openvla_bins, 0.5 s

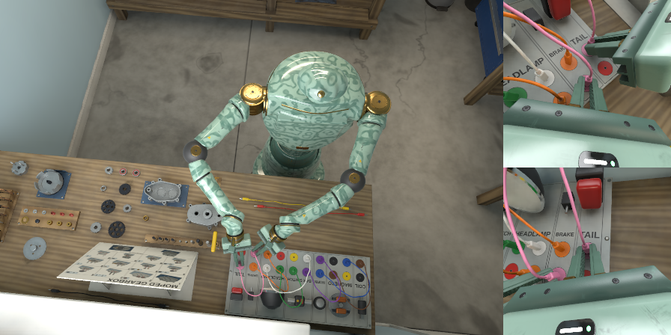R -48 384 1378, 11 90 42, -99 15 -6, 11. L 20 342 1394, -59 62 51, -57 -78 28, 11. Base. Camera 1477, 1 -34 -94

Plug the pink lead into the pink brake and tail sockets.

128 124 120 128 128 128 0 129 126 124 128 128 128 0 128 128 128
